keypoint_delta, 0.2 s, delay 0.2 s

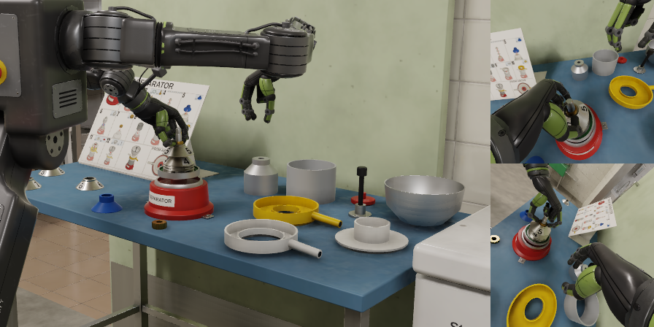R 35 286 1773, 0 100 -1, -69 0 72, 38, tips 15 20 124, 24 74 125, 6 73 125, -10 40 66, -21 39 59. L -154 363 1779, 42 88 -20, -41 0 -91, 18, tips 17 -23 107, 18 -68 108, 7 -45 62, -10 -42 56, -22 -42 51. Base. Camera 524, 0 22 98, 100 -1 0

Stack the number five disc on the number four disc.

R500500500503500497497500503t501499499i500500500m500500500r500500500l500500500 L501517500505501514493501486t500492497i501510496m500501501r500501501l500500500 B500500500
